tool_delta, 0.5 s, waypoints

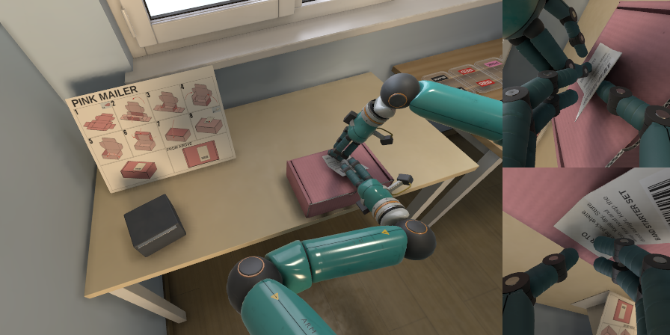R 203 558 492, -35 92 16, -41 0 -91, 14, tips 0 -16 145, 12 15 146, -12 15 146. L 220 541 402, -17 31 93, 55 82 -18, 17, tips 0 18 145, 12 -16 147, -12 -15 146. Base. Camera 657, -6 78 62, 100 8 0

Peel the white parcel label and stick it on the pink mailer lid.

R503501507500500500505t500500500i500510503m500500500 L500500499500500500498t500497500i500500500m500500500
